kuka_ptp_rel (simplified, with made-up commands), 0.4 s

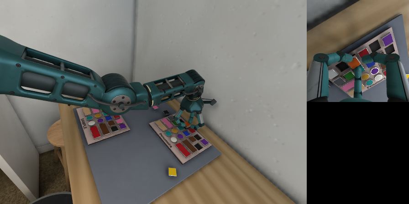R joints 3 55 43 14 -65 138, 706 -33 32, 1 -19 -98, -84 -54 10, 28, tips 0 -23 137, 17 10 135, -21 12 137. Torso joints 594. Base. Camera 283 -324 476, 47 66 -58, 86 -50 12

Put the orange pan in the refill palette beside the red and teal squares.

PTP_REL {A1 -0.08, A2 0.20, A3 -1.40, A4 0.38, A5 1.05, A6 -0.78}
GRIP(13.3)
